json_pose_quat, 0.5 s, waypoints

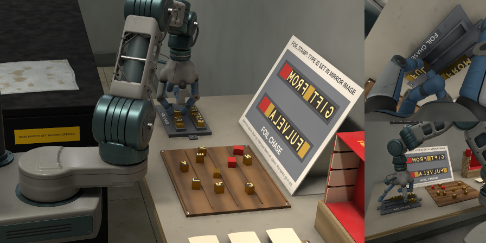R 454 327 42, 0 0 -100, 100 -7 0, 16, tips 0 -19 157, 125 0 137, 0 16 158, 24 0 98. Base. Camera -18 -1222 758, 27 87 -42, 96 -28 5
{"arm": {"position": [0.454, 0.327, 0.042], "rotation": [0.000, 0.732, 0.681, 0.000], "gripper": 0.016, "thumb": [0.000, -0.019, 0.157], "index": [0.125, 0.000, 0.137], "middle": [0.000, 0.016, 0.158], "ring": [0.024, 0.000, 0.098]}, "base": [0.000, 0.000, 0.000]}

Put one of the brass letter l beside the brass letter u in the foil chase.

{"arm": {"position": [0.453, 0.326, 0.037], "rotation": [0.000, 0.731, 0.682, 0.001], "gripper": 0.001, "thumb": [0.000, -0.014, 0.156], "index": [0.126, 0.000, 0.135], "middle": [0.000, 0.007, 0.154], "ring": [0.023, 0.000, 0.098]}}
